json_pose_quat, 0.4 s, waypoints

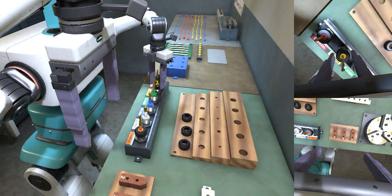R 306 -256 328, 0 0 -100, 0 -100 0, 128. L 313 257 102, 0 0 -100, 85 -53 0, 50. Base. Camera 479 -535 581, -22 79 -57, 97 25 -2
{"right": {"position": [0.306, -0.256, 0.328], "rotation": [0.001, -1.000, 0.000, 0.000], "gripper": 0.128}, "left": {"position": [0.313, 0.257, 0.102], "rotation": [0.000, 0.875, 0.484, 0.001], "gripper": 0.050}, "base": [0.000, 0.000, 0.000]}

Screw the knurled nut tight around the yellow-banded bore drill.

{"right": {"position": [0.307, -0.256, 0.328]}, "left": {"position": [0.313, 0.257, 0.101], "rotation": [-0.001, 0.576, 0.817, 0.001]}}
